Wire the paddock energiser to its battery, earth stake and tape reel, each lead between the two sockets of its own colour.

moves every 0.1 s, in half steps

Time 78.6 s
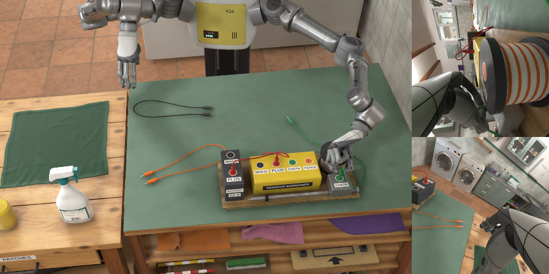C548 R425790587500600500486500401104t509490633i525612635m507613635r489613631e377783667 L598843512497555416599515507000t518460622i521439624m507451567r488453560e625817641

Lt509474486i503523485
Lt510471484i505525484
Lt510467481i507528481
Lt510467480
L495500502t510465478i507529479
L495506502t510465478
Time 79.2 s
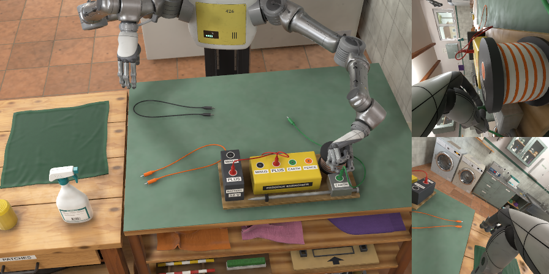C548 R425790587500600500486500401104t509490633i525612635m507613635r489613631e377783667 L599843512497555416599515507000t518460622i519439623m507451568r488453560e625817641

L495510502t510464478
L495512502t510465478
L495512502t510465478
L495516502t510465478
L495520502t510464478
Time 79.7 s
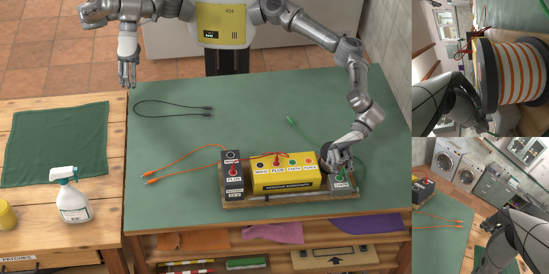C548 R425790587500600500486500401104t509490633i525612635m507613635r489613631e377783667 L599844512498554416599514506000t518460622i519439623m507451568r488453560e625819641

L495522502t510464478
L496522500t510464478
Lt505465479i508531476
Lt505465479
Lt505465479
Lt505465479
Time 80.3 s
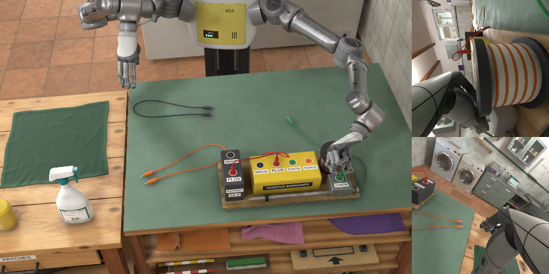C548 R425790587500600500486500401104t509490633i525612635m507613635r489613631e377783667 L598845512498554416599514506000t518460622i519439623m507451568r488453560e625819641

Lt505465479
Lt505465479
L497508501t505465479
L497498501t505465479
L497496501t505465479
L497494501t505465479
Lt505465479
Lt505465479
Lt504467481i507530478
